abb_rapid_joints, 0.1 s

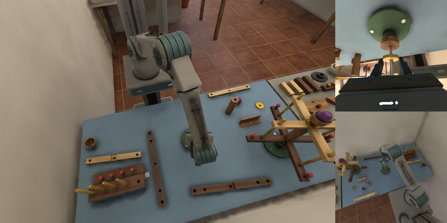R joints -15 57 -4 83 22 83 15, 489 168 119, -68 19 -71, -26 -97 -1, 44. Torso joints 550. Base. Camera 767 -11 799, -53 9 -84, 24 97 -5
MoveAbsJ [-14.5,56.7,-3.6,82.7,21.8,83.4,15.3], vmax, fine, tool0;
g_MoveTo 43.6;
Set_torso [550.3];
Set_base [0.0,0.0,0.0];

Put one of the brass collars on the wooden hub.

MoveAbsJ [-14.4,59.7,-3.3,81.8,22.0,81.0,14.6], vmax, fine, tool0;
g_MoveTo 33.6;
